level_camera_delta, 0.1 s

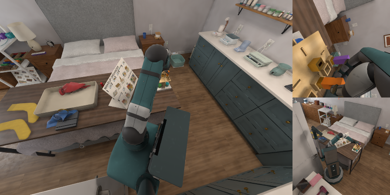R 211 646 766, 48 87 14, -17 -6 98, 15, tips 14 29 125, 21 58 126, 4 61 126. Base. Head -70 55. Camera 1648, 0 82 57, 100 0 0

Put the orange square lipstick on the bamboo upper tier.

R500503500501500499485t500502500i500498500m500499500 B500500500 E500500
